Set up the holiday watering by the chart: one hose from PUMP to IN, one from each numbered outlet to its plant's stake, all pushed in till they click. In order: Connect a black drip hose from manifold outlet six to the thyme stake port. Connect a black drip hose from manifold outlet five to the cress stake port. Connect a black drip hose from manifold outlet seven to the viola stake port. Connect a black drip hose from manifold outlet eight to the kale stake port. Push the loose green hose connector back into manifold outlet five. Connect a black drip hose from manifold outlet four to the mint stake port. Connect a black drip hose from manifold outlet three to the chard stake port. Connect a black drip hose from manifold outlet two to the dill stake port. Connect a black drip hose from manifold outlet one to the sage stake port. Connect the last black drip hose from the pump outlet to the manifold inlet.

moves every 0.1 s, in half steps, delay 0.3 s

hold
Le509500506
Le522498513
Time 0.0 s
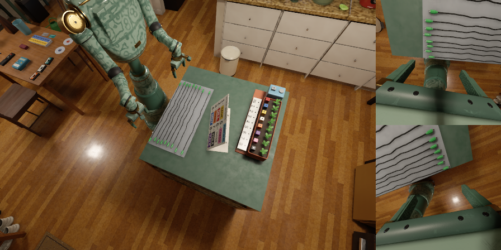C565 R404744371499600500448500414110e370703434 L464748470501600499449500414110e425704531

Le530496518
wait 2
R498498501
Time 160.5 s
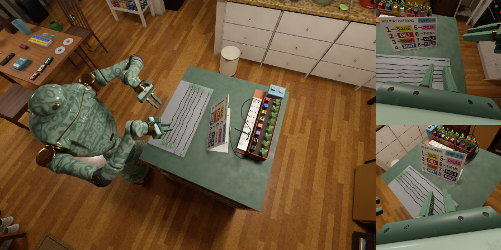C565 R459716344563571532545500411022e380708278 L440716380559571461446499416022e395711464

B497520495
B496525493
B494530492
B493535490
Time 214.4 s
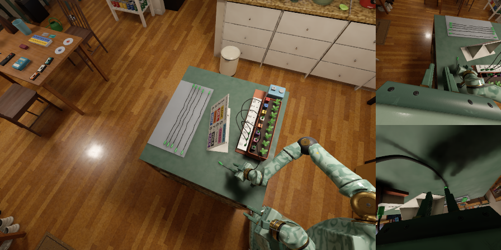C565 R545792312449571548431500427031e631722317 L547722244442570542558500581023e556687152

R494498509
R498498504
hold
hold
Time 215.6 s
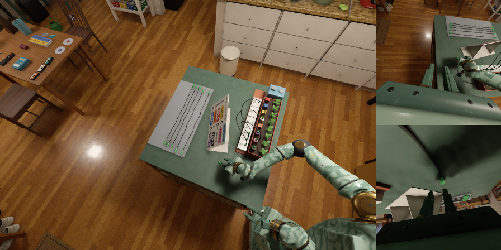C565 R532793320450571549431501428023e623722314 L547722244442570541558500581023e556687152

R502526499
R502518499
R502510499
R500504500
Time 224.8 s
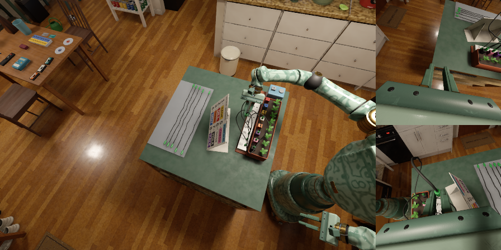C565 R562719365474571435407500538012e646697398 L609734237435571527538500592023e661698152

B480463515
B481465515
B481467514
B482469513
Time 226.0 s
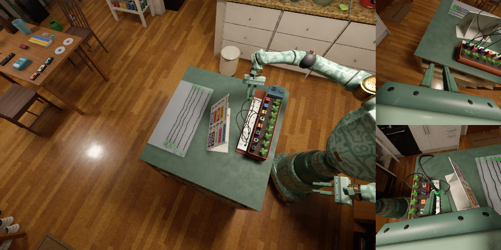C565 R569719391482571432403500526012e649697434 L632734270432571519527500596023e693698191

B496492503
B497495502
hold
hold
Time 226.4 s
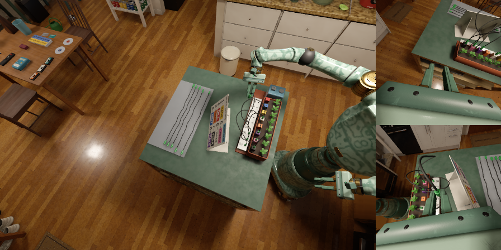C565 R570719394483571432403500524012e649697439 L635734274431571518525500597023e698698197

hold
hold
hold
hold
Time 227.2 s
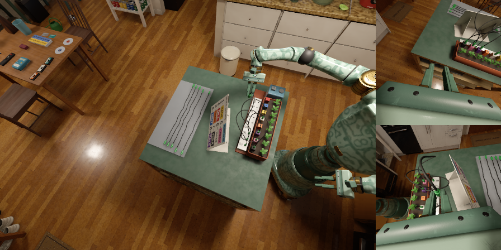C565 R570719395483571432403500524012e649697440 L635734276431571518525500597023e699698198

B491484508
B487477511
B484471514
B482466517
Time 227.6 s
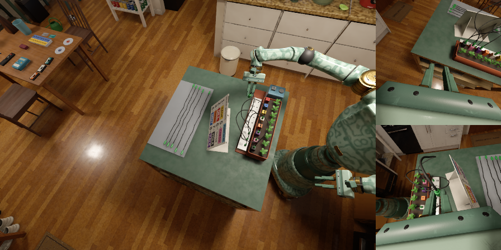C565 R570719395484571432403500523012e649697441 L636735276431571517524500597023e700698200

B481464518
B481464518
B482466517
B484470514
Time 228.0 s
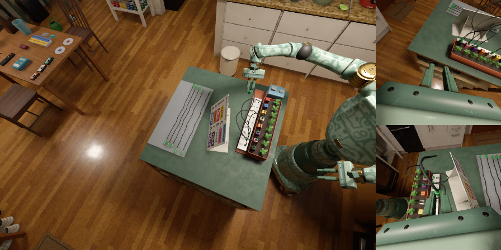C565 R571719401486571431402500520012e648697451 L641734284431571515521500598023e708698211

B487477511
B492484508
B496492504
hold
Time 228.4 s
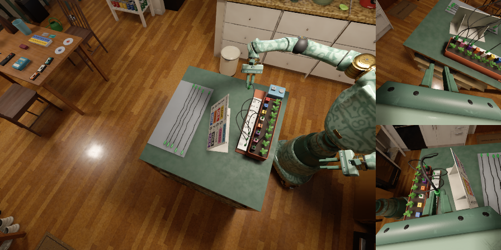C565 R571719410490571430401500515012e645697463 L647734297430571511516500599023e718698226

hold
hold
hold
hold
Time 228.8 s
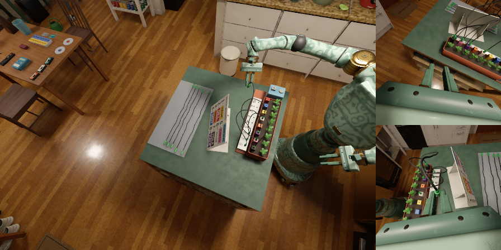C565 R571719413491571430401500513012e645697466 L649734301430571510514500599023e720698231

hold
hold
R515508504500496500500
R530520510500492500500
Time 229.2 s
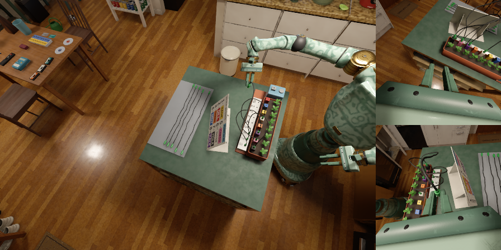C565 R571719413491571430401500513012e645697466 L649734301430571510514500599023e720698231

R553536518499488498500
R568552522499484498500
R569566519497482500500
R559578509497482500500
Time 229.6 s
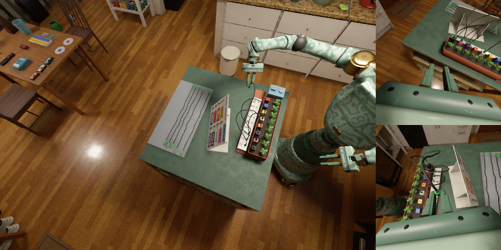C565 R574721413492571430401500511012e647697468 L649734300430571510514500599023e720698231

R539590496499486498500
R523600483500490500500
R512604476500490500500
R509604476500492500500
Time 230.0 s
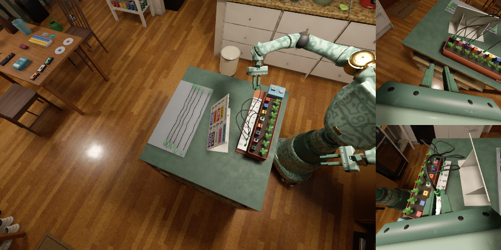C565 R587735417501570429400500499012e655701476 L649734301430571510514500599023e720698231

R507602472501494502500e485536476
R505594466501494502500e481536471
R501578454
R496562441500498500500
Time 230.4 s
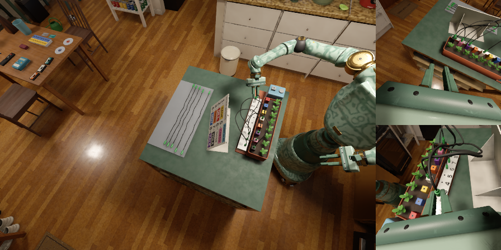C565 R590756412507570429400501491012e654708474 L649734300430571510514500599023e720698231

R491548430
R490538423
R491532420501500502500
R489530421
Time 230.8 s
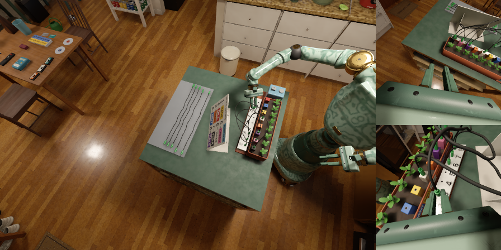C565 R590774403509570430401500488013e650716466 L649734301430571510514500599023e720698231

R491528430
R492524442
R494514462
R497506480
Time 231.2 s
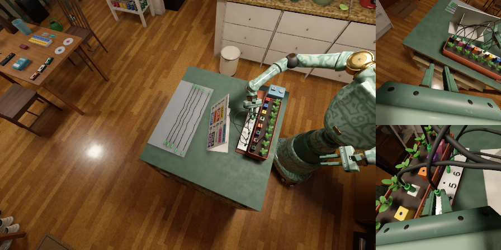C565 R587782386509571430401501487013e645723455 L649734301430571510514500599023e720698231

R498502491
hold
R500500497
hold
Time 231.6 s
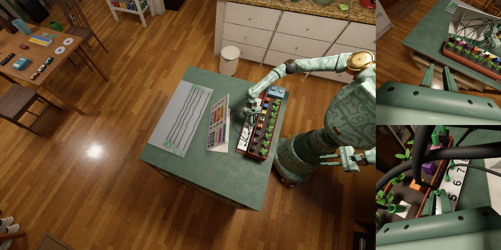C565 R586785378509571430401500488013e643726448 L649734300430571510514500599023e720698231

hold
hold
hold
hold
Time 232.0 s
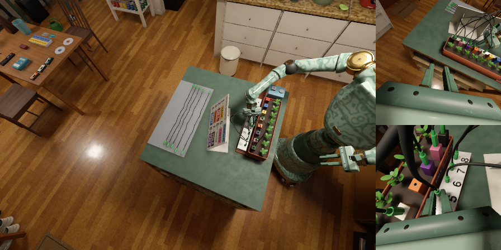C565 R586786377509571430401500488013e642726448 L649734301430571510514500599023e720698231

hold
hold
R500500500
R497502500
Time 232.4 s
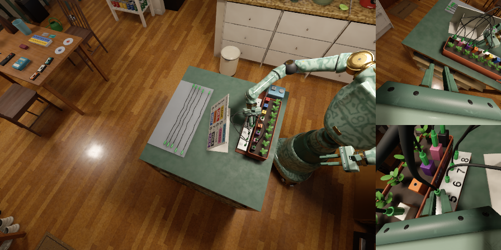C565 R586786377509571430401500488013e642726448 L649734300430571510514500599023e720698231

R495504496
R494506495
R495506496
R496506501
R497508500
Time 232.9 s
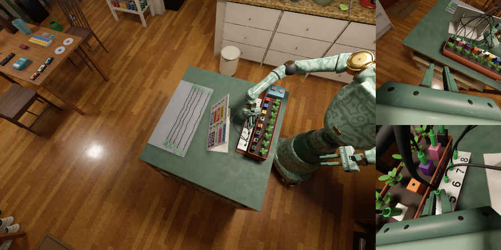C565 R585787376509571430401500488013e642726447 L649734301430571510514500599023e720698231

R500510500
R500510500
R500510500
R503510500e498498497
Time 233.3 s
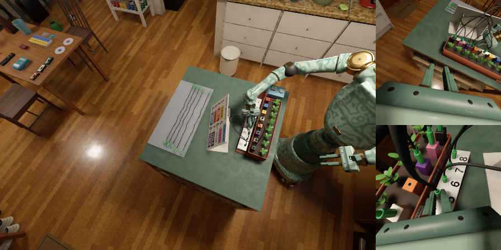C565 R584788376509571430401500488013e642727444 L649734301430571510514500599023e720698231

R501514502
R501516502
R501520502
R501522502
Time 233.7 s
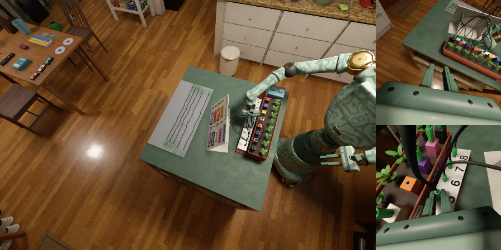C565 R585790376509570430401500488013e642728444 L649734301430571510514500599023e720698231

R501526502
R503528500
R501526502
R501530502
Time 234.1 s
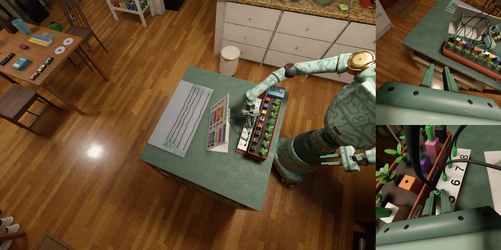C565 R585791376509569429401500488013e642728443 L649734301430570510514500599023e720698231

R497502500502500499500
R500502500504500499500
R500502500
hold
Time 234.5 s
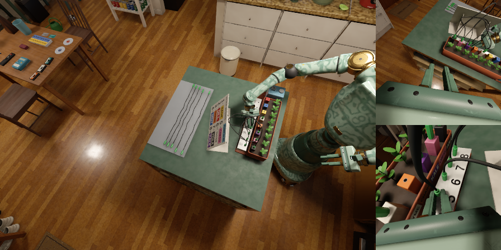C565 R585792376509569428401500488013e642729442 L650734301430570510514500599023e720698231

hold
hold
hold
hold
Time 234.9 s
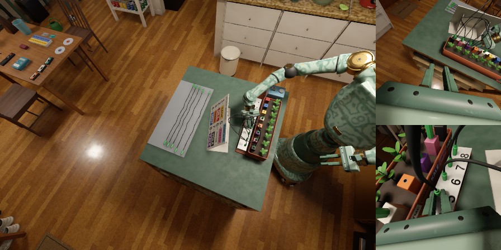C565 R585792376509570429401500487013e642729442 L649734300430571510514500599023e720698231

hold
hold
hold
hold
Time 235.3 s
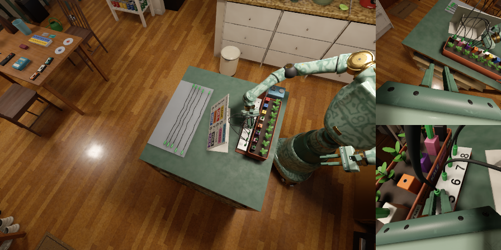C565 R585792376509570429401500487013e642729442 L649734300430571510514500599023e720698231

R501502502503500500510
hold
hold
hold
hold
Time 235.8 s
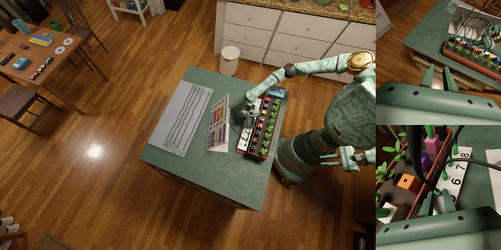C565 R585792376509571430401500487023e642729443 L649734301430571510514500599023e720698231

hold
R501498502
R501492504
R499480513
R501468524
R502460540
R507458557
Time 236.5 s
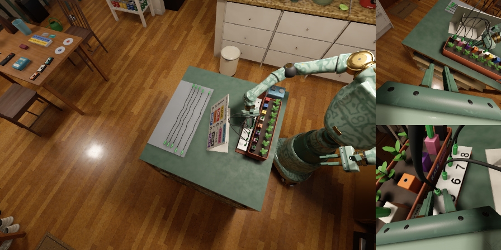C565 R585791376509571430401500488023e642728444 L649734300430571510514500599023e720698231

R512456573
R516456585
R517454587
R516452583
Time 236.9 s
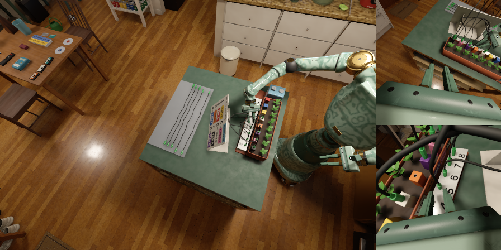C565 R585784384509571430401500488023e644724452 L649734300430571510514500599023e720698231

R514442569e523458548
R509428553e517454540
R504414536
R503404525
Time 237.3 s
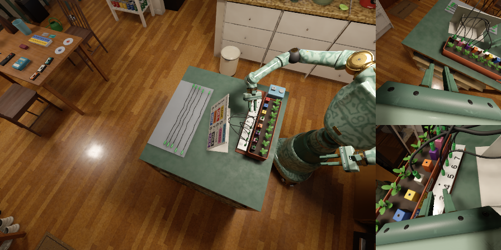C565 R588774402508571430401500488023e649718465 L649734301430571510514500599023e720698231

R503402518
R502406516
R501420514
R503442510
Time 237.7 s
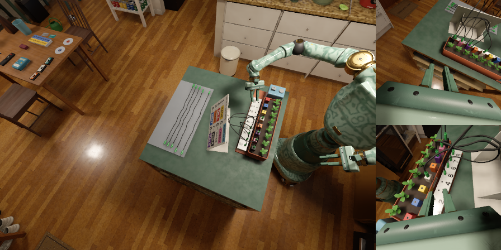C565 R589757411508571430401499488023e653708472 L649734300430571510514500599023e720698230

R502466506
hold
hold
hold
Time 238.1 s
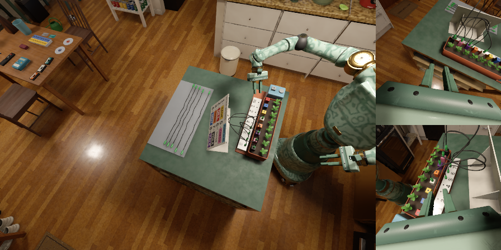C565 R590740414508571430401500488023e654703475 L649734301430571510514500599023e720698231

hold
hold
B497498501
B491495502
B485492504
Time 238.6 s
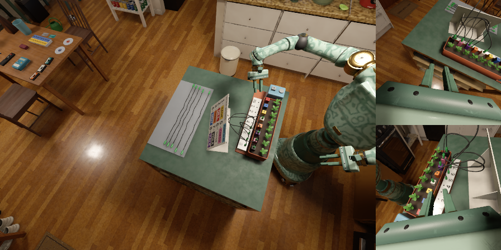C565 R590738414509571430401500487023e654702475 L649734301430571510514500599023e720698231

B480489506
B474486508
B468483509
B464480511
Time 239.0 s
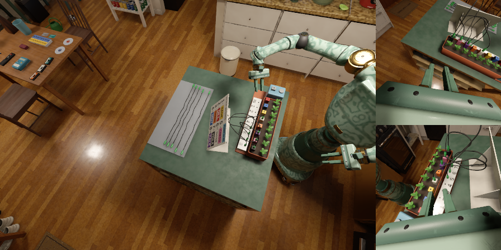C565 R593739417509571430401500487023e656702477 L653734304430571510513500599023e724698233

B460477512
B457476513
B454475513
B453474514
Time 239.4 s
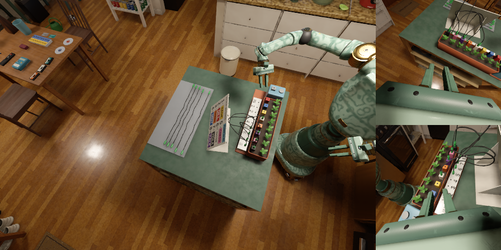C565 R602738424511571430401500484023e662702486 L665734313430571508510500599023e737698244

B452473514
B452473514
B453474514
B455475513
